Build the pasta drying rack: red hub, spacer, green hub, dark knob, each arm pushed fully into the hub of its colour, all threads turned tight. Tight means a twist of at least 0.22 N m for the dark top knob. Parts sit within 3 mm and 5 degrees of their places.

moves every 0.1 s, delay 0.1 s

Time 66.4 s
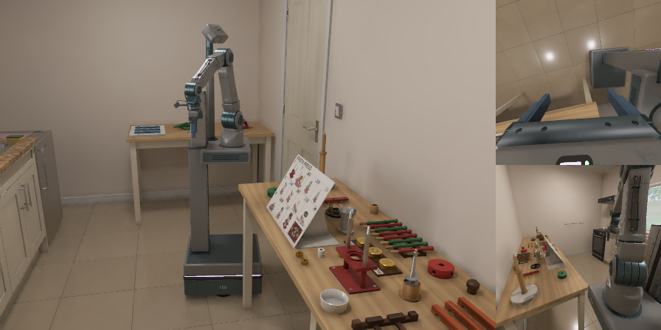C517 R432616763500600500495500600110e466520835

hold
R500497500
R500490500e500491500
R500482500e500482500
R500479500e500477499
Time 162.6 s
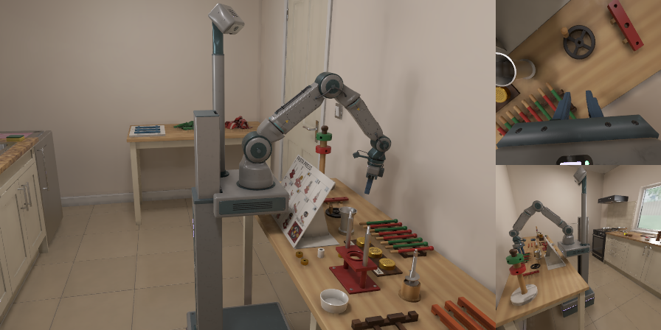C517 R636665670484599504522500597028e586546656

R514537462500470503500
R510527472500476503500
R507515482500484501500
R503506492499492500500
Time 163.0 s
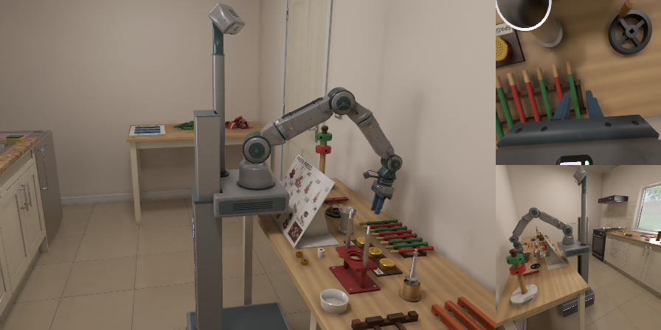C517 R640679655479598498484499599028e593557650

hold
hold
hold
R500510500
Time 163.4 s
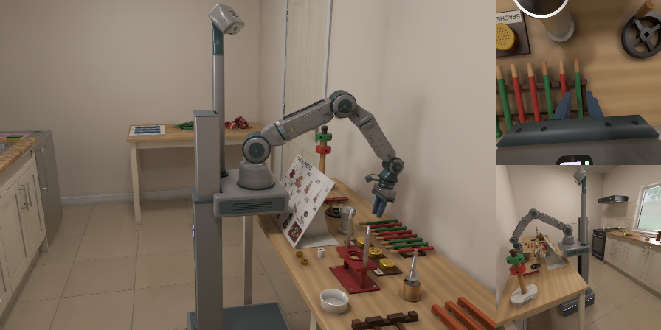C517 R641679654479598496480500598028e593558650

R500521500
R500525500
R500521500
R499513500
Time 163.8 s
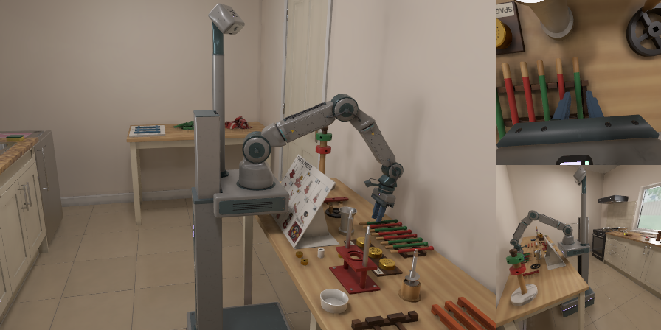C517 R641686654479598496480500598028e595562650

R500507500501500500471
R500503500
hold
hold
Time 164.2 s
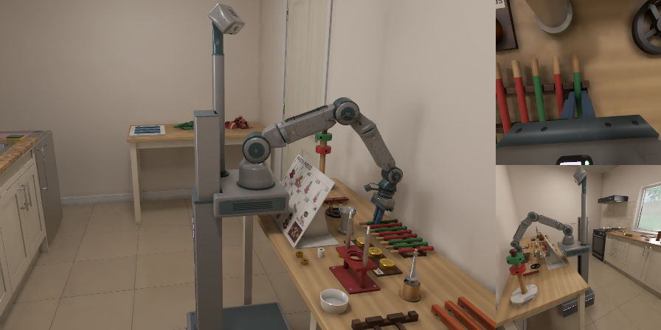C517 R641690654479598497480499598011e597565650

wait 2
R500490500500499500500
R498480502500498500500
R492473513500492499500
R483473525499485500500
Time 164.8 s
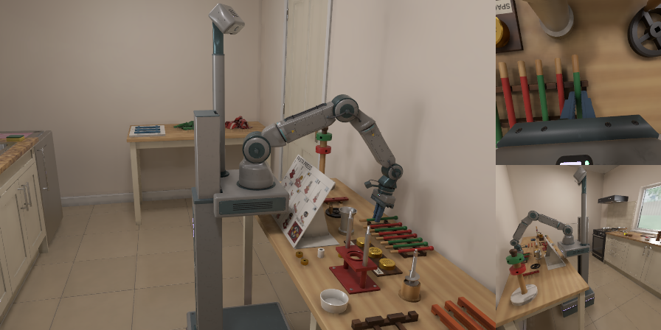C517 R640685655479598496478499598011e595562650

R476471538499480500500e482470519
R471470546500478500500
R468469549500478500500
R467470551500477501500
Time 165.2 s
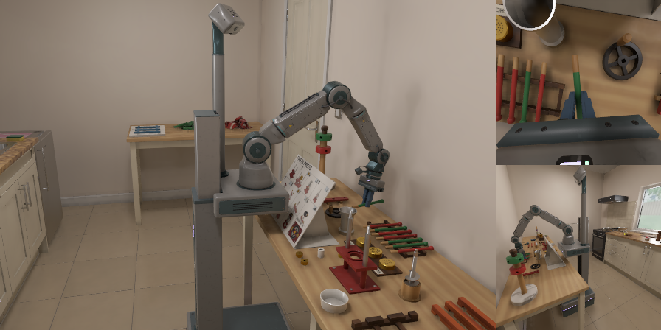C517 R629671674482598489448500586011e586547660

R467471552500477501500
R467472551500478501500
R467472551500478500500
R467473551500477500500
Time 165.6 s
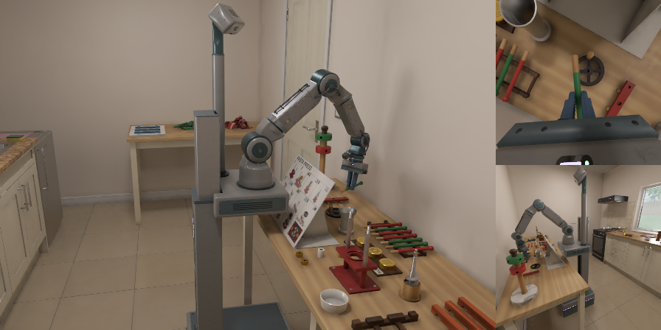C517 R618661692485598485426500568011e578539668

R467473552500477500500
R468474552500477500500
R467475552500477500500
R467475552500477501500
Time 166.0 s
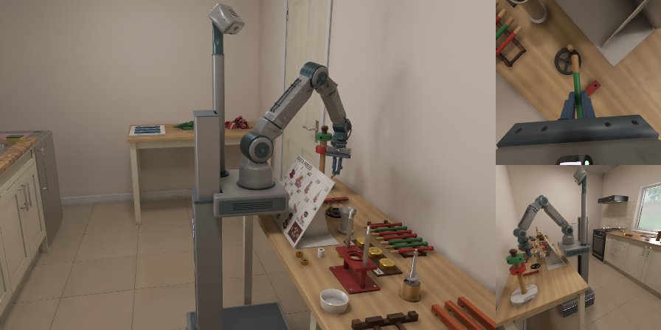C517 R603649717493598480407500536011e566531679

R467475553500477501500
R468476554500476500500
R468477554500475500500
R468477554500475500500
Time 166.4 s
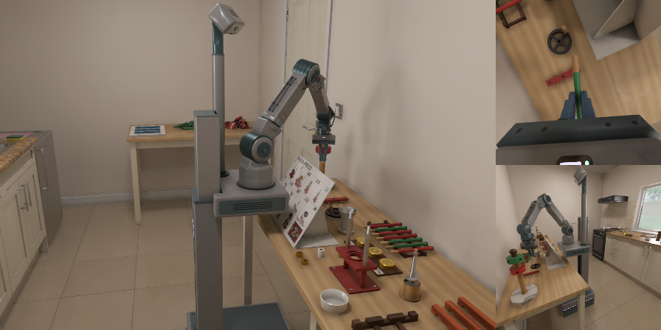C517 R590639739499598479400500503011e559530687

R468478555500475500500
R469480556500474500500
R470481557500472500500
R472482558501471500500
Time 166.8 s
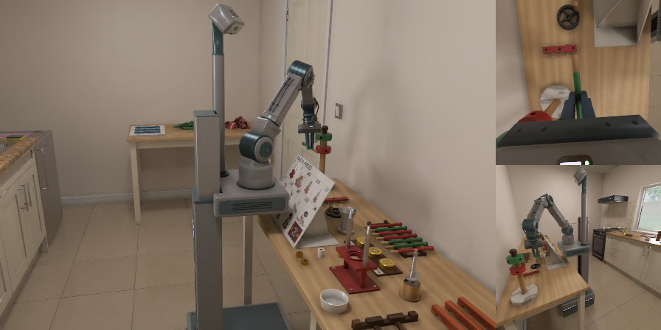C517 R580631759506598479404500471011e556532695

R476483561501471500500
R482485563500470500500
R493490563500470500500
R504493559500473500500
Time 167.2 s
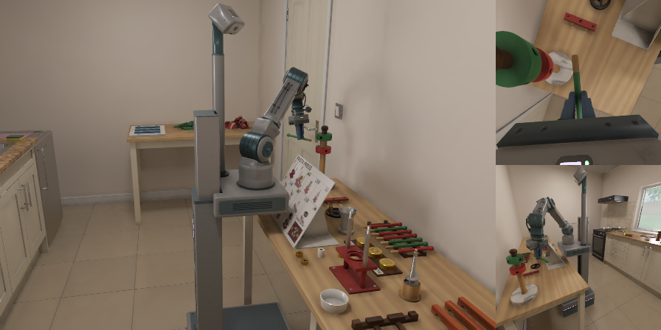C517 R571624788514598484429499430011e553544713

R512496546501481500500
R514497531501488500500
R510498514
hold
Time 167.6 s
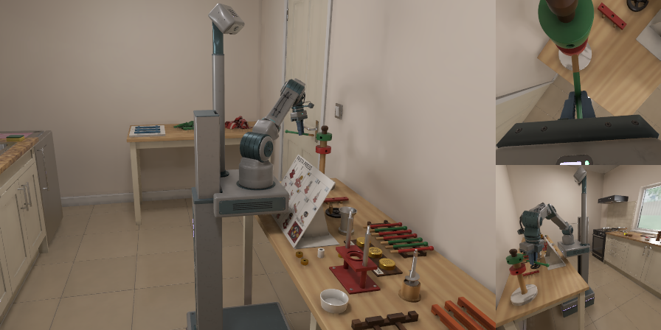C517 R576623802517598488444499417011e552555722

hold
hold
R504500498
R507500496500501500500
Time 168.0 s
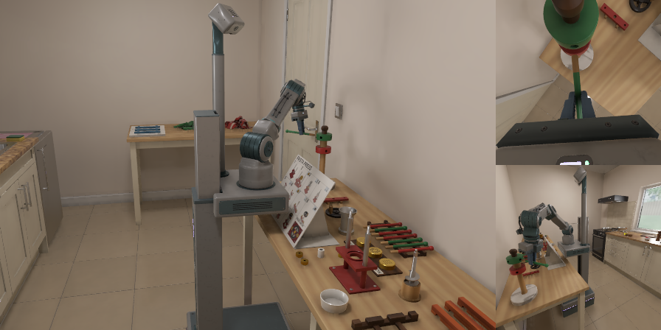C517 R576623802517598488444499417011e552556722

R508500495
R507499496
R505500497
R505500497
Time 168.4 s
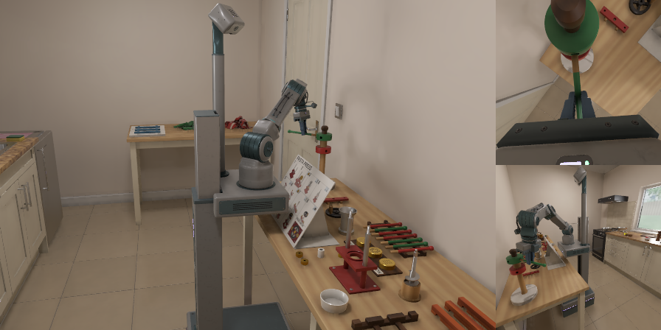C517 R579623800517598488443499418011e553555721

R505500496
R505500496
hold
hold
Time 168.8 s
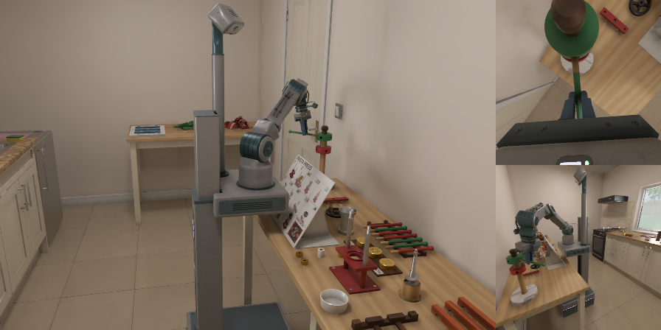C517 R580623799517598488444499417011e554554720

hold
R505500499511500492500e503477481
R506500500522500485500
R505498499528500481500
R504498500529500481500
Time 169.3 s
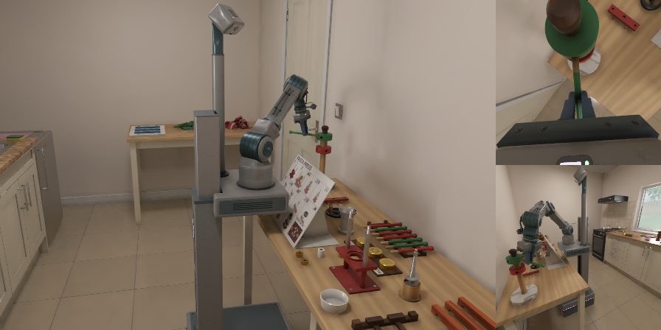C517 R581623800527596501444517419011e554546714

R503499501529500480500
R502499499515500490500
R501500497491500506500e514510504
R504501497474501517500
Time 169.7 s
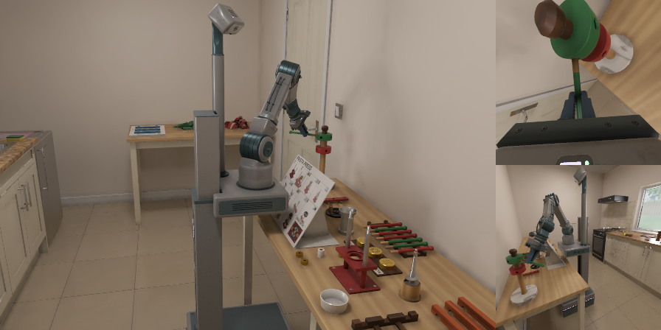C517 R581622800547583531452553430011e547534705

R503501496471500519500
R501501496474500517500
R501501497477500515500
R502500497478500514500
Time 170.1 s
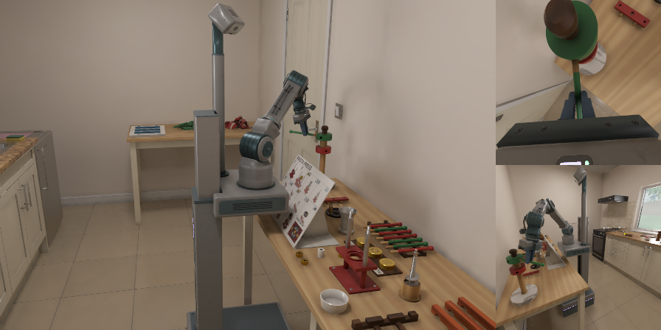C517 R581623799523597497443511418011e555551717

R501500497486499509500
R502501498501499499500
R503500499515499490500
R504499499521500486500
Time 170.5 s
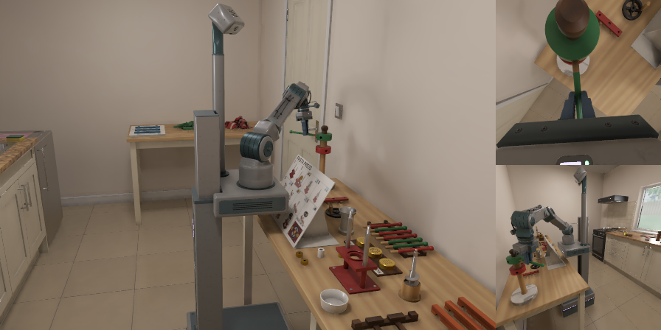C517 R581623799514598484443495418011e555558722

R504499500522500485500
R505499500524501483500
R505498500528500481500
R504498500527500482500
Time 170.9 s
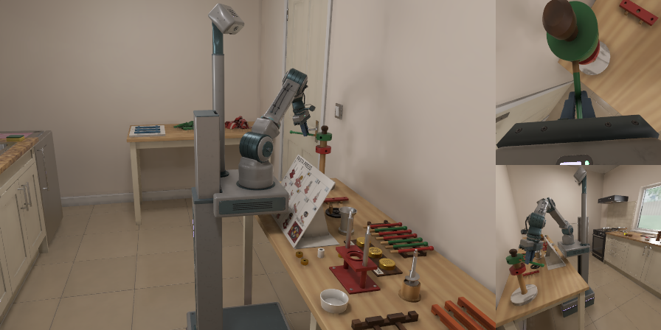C517 R582623799535593513446532422011e552540709

R502499498509500494500
R502500498487500508500
R503501497474501517500
R502501497473500518500
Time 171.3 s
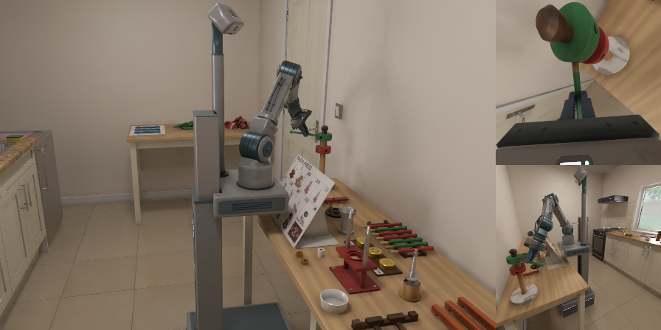C517 R582623799540589521448541425011e550538708

R500501497475499516500
R501501497477499514500
R501500497478499514500
R501500497486500509500
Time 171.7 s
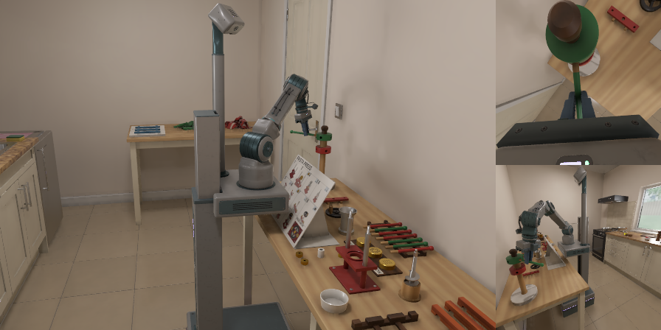C517 R582623798518598489443501418011e555556721

R502500499502500498500
R503500499516499489500
R503499499522499486500e501452462
R503499500522500485500
